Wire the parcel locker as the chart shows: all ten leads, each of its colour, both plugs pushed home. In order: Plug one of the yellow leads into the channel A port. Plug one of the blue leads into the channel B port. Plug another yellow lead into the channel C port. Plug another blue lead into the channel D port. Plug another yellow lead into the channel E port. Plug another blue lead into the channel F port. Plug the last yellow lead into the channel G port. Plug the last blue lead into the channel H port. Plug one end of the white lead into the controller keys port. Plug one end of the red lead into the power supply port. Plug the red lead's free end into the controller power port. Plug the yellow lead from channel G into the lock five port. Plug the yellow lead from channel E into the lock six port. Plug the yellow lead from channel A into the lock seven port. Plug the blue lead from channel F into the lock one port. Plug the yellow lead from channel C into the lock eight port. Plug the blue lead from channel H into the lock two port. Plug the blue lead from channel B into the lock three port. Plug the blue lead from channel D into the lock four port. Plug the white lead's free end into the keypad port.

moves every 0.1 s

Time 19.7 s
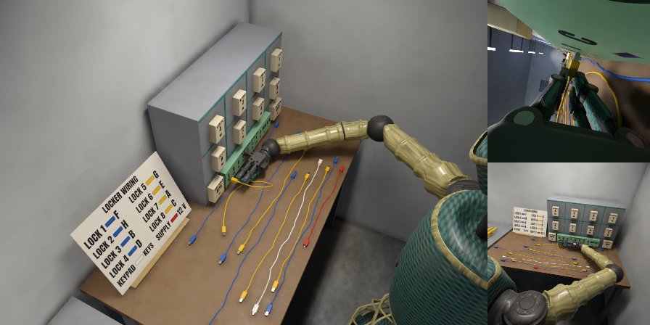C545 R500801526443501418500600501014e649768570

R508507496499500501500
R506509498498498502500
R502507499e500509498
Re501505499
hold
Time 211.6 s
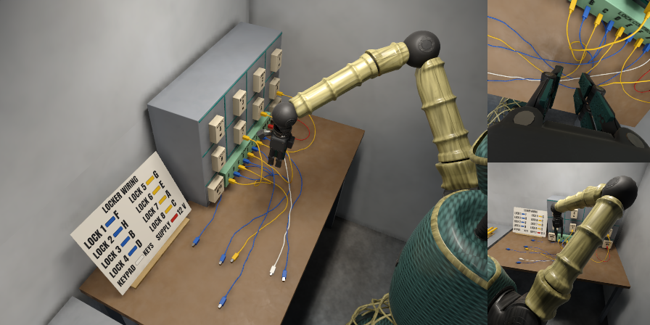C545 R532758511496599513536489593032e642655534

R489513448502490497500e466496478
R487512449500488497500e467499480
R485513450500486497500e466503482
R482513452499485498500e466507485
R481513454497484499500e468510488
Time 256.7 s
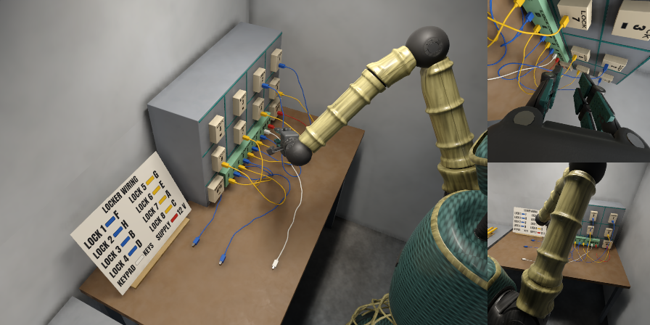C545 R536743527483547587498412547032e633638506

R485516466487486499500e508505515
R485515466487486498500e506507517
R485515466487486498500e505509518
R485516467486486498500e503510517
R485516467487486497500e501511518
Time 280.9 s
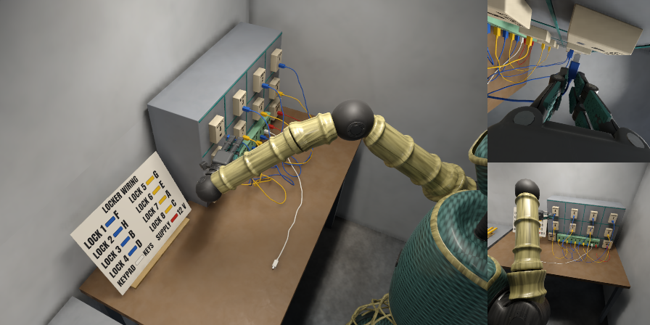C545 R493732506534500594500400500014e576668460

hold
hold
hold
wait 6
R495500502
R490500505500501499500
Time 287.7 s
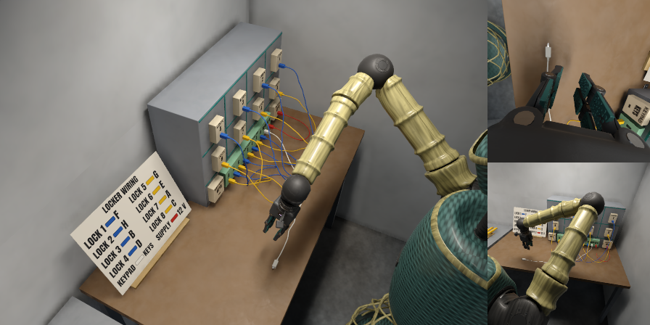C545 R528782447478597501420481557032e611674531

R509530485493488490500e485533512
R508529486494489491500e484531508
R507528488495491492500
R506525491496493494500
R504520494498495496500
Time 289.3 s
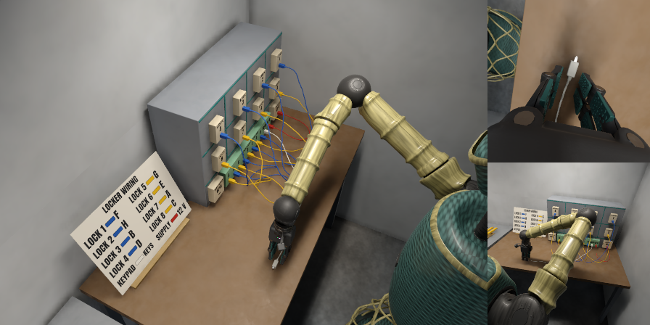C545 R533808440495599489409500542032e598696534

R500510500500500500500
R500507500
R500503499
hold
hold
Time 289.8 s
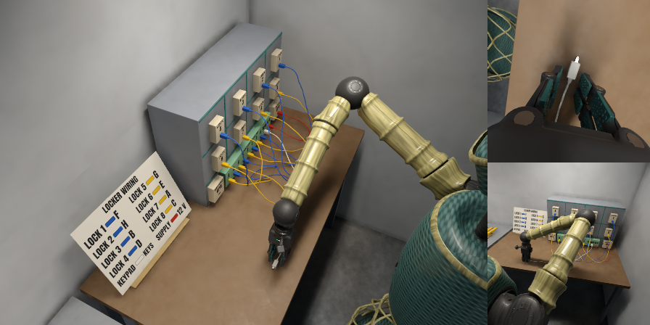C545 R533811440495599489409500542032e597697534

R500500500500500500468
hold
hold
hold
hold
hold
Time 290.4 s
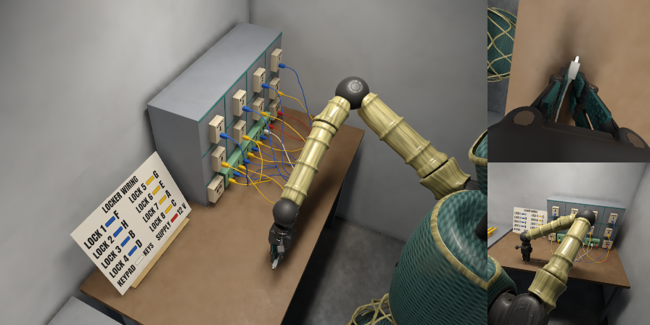C545 R533812440495599489409500542014e597697534

R500485500500501501500e506494503
R499471502501503503500e512483502
R495468507504507506500e513473497
R491472512506511509500e513469493
R487480516507513511500e511470490
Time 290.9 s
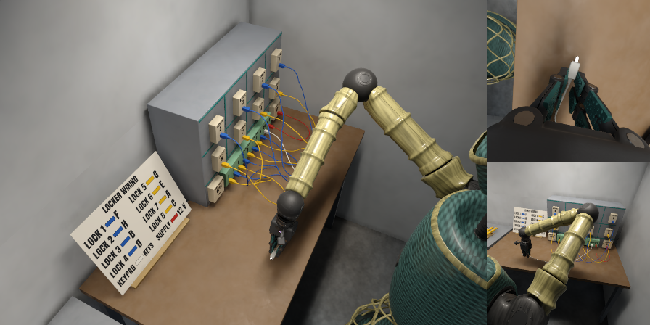C545 R531799443485599494414490551014e602687533

R486487519508514511500e507474488
R486491520508514511500e502477484
R486493519509514510500e499479483
R487495517510513510500e494483480
R488496517511513509500e491485478
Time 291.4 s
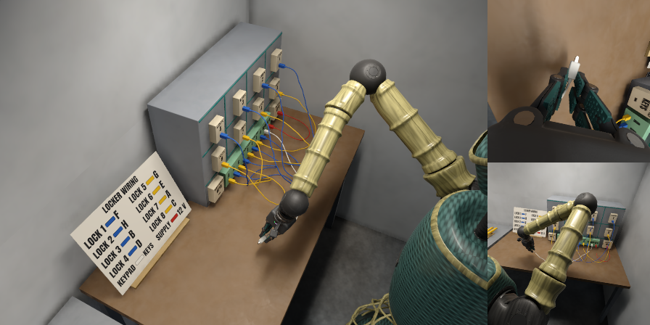C545 R523794454467593516434465567014e603675525

R489497517511514508500
R489497517511514508500
R489497516512513508500
R489498516512513507500e483494472
R489498516512514506500e481497472
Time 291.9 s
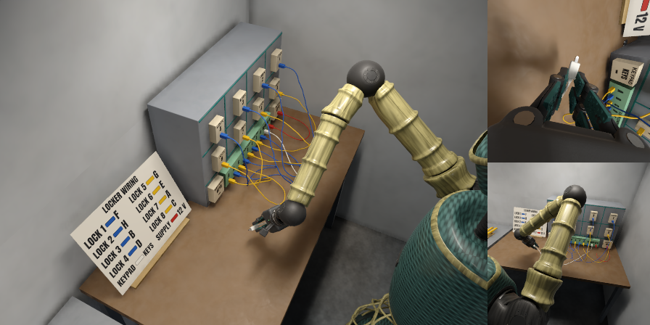C545 R517792463461582543459443571014e597669512

R490498516513514506500e480498469
R490498515514514505500
R490498515514514504500
R490499515513513504500
R491499516513514503500e479508471
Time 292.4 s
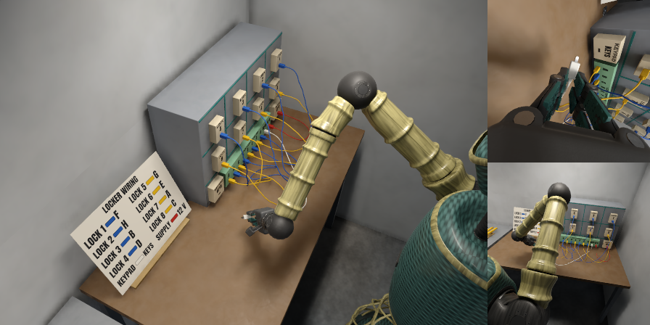C545 R511792472469565570483424563014e586669495

R490499516514514502500e478512471
R490500515514514501500e478513471
R490500515514513501500e478515472
R490501515514513500500e478518473
R490502516514514499500e479522475
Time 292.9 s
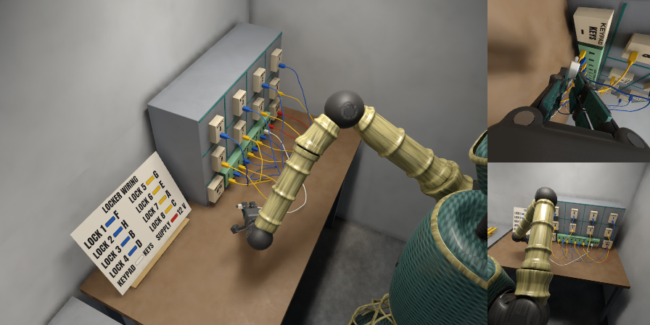C545 R505791481488544589500410544014e575677481

R489502516514514499500e479525477
R489503517513513498500e479527479
R489506517513513498500e479531481
R489511516513513497500e479538483
R490515515513513496500e479543485
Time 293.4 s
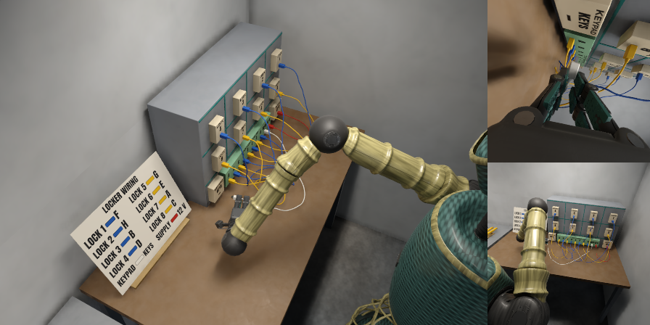C545 R499794490514520597505402520014e564693470

R491519513512512496500e480546486
R490520512511510496500e483546488
R487517511508508496500e487542492
R483512510505505498500e490535494
R484507510503502499500e494525497
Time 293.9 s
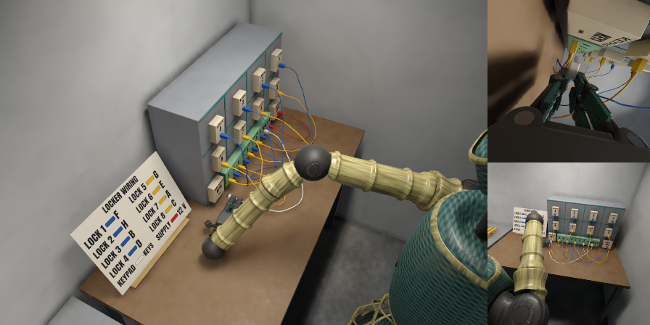C545 R492803497533502594501400502014e555716465

R487504507
R493502504
hold
R500499500
hold
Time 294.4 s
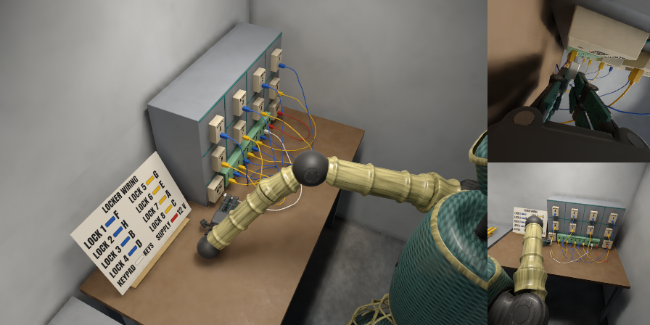C545 R489804499533501594500400501014e555720464

R500500500
hold
hold
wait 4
R495499502
R491499504500501500500
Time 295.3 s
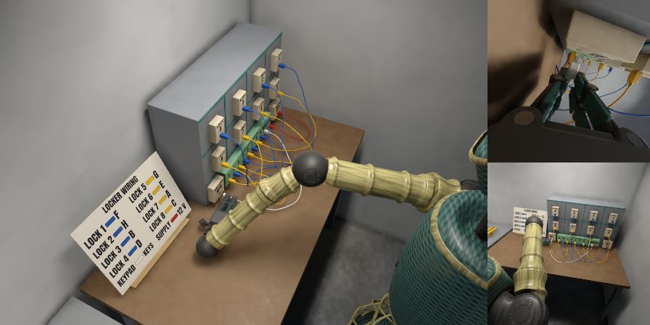C545 R487804500533501594500400501014e554721464

R490500505
R492500504
R495499502
hold
R498500501
hold
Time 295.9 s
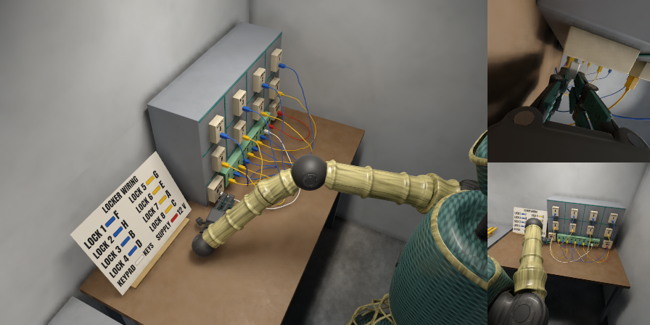C545 R485804501534501594500400501014e554724463

hold
R497500502
R494500503
R493500504
R493500504
hold
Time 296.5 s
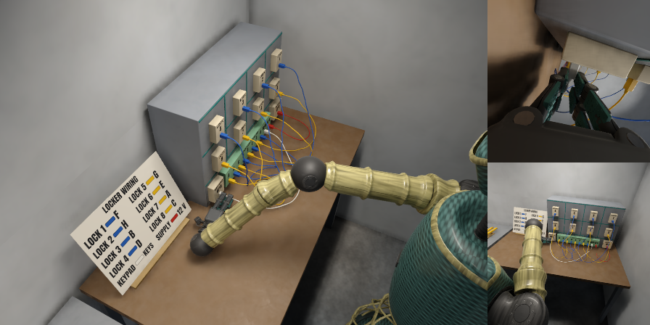C545 R483804502535501594500400501014e554726463

hold
R498500501
R501500500
hold
hold
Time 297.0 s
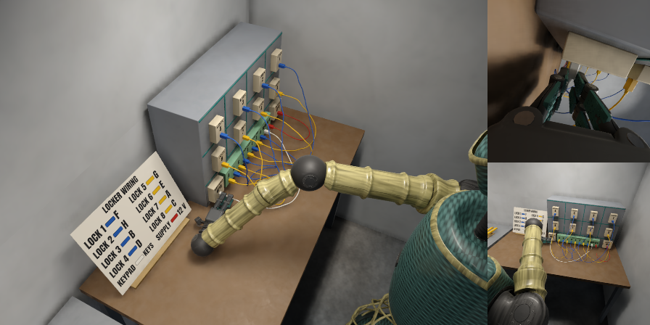C545 R484804502534501594500400501014e554725463

R500500499500500500518
hold
hold
hold
hold
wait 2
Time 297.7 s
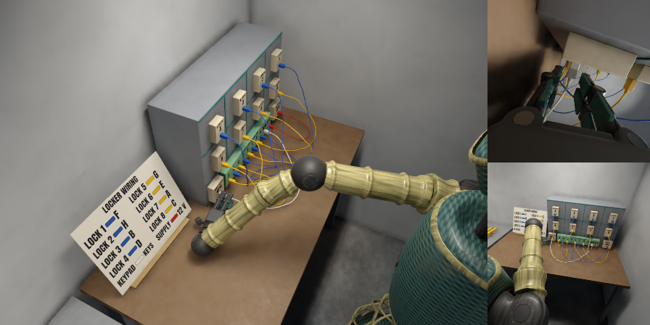C545 R484804501534501594500400501032e554725463

hold
R501500501
hold
hold
hold
R497499489500500500538e499503496
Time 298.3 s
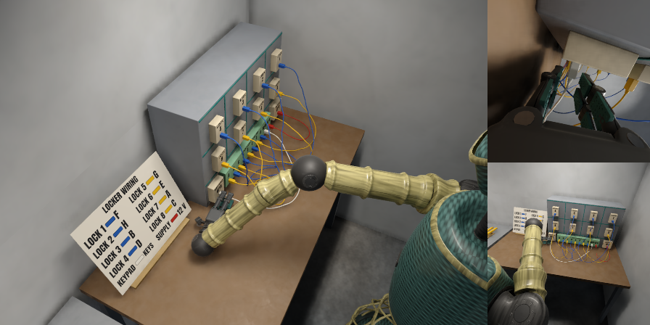C545 R484804501534500594500400501032e554725463

R494496479499500501500e498502490
R494484474498500501500e501492495
R498470475496500502500e504476501
R508461482491500505500e510454509
R518458487487500507500e517440519
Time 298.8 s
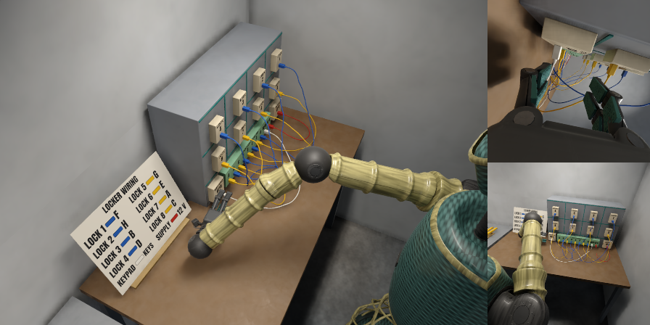C545 R484791489533512594505401511070e556714462

R525462488485501508500
R529469488484501508500
R529474488483501508500
R529475487482501509500
R530476488482501509500e533451524
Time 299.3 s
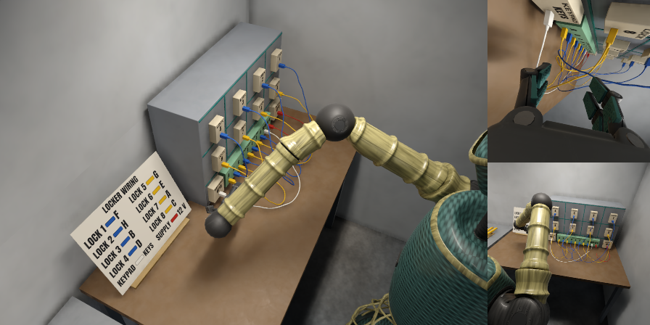C545 R499776482527545585520411541070e570684477

R530476488483501508500e537448515
R531475486483501508500e539454519
R531475485483501508500e541462530
R531475488484501508500e540469534
R530476488485501507500e539475532
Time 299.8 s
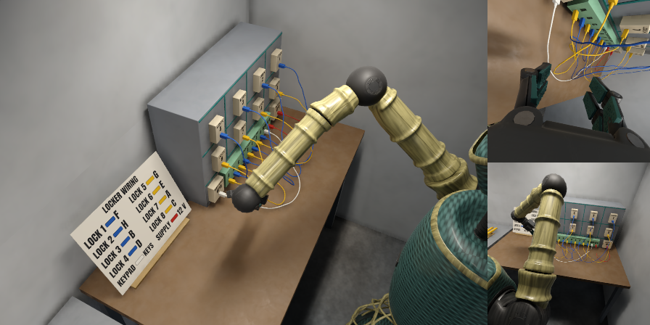C545 R516762475518571568533431564070e591660489

R527479488488501505500e534481527
R524481490491501503500e528485520
R518485493494501502500e521489514
R513490495496501501500
R507495497
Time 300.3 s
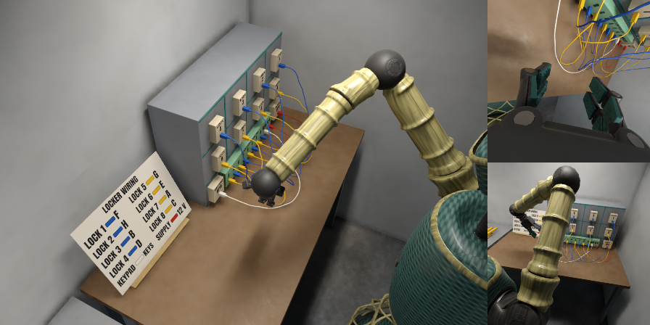C545 R526754471514580558536441572070e604652499

R502498499499500500500
hold
hold
hold
hold
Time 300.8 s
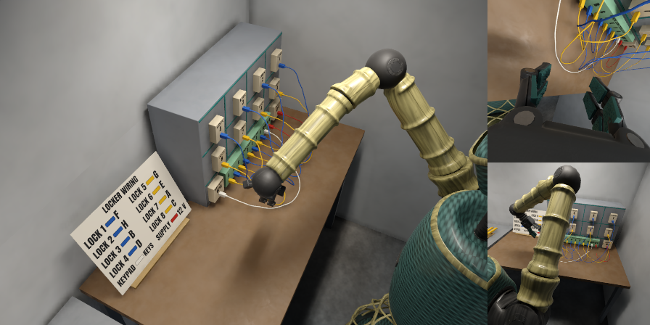C545 R526754471514580558536442573070e605652499

hold
hold
hold
hold
hold
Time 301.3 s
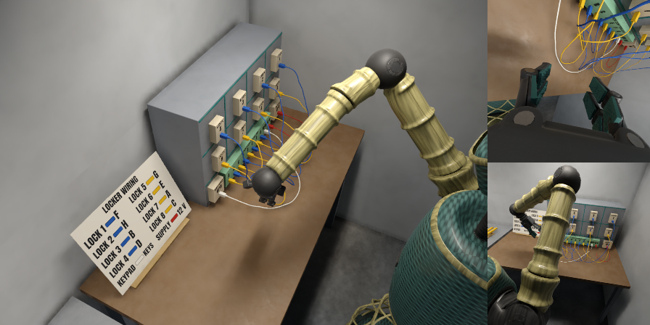C545 R526754471514580558536442573070e605652500

done
